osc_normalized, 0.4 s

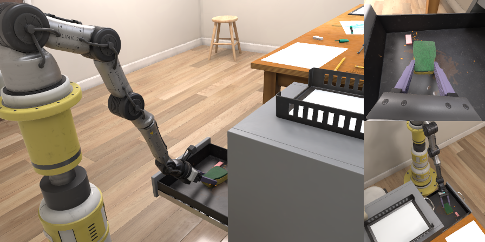R 517 -51 348, 74 -19 -64, -25 -97 0, 47. Camera -274 -661 1123, 65 60 -46, 65 -76 -7

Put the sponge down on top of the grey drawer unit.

[0.132, -0.007, 0.024, 0.029, 0.088, -0.001, -0.14]
